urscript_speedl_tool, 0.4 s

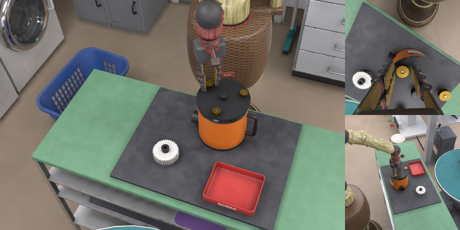R 52 1043 981, 0 100 0, 98 0 21, 35. Base. Camera 2124, -5 78 63, 100 7 0

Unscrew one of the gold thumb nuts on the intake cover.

speedl(in_tool([-0.001, -0.001, -0.001, 0.00, 0.00, 0.34]), a=5)
rq_move(224)
set_base([0.000, 0.000, 0.000])
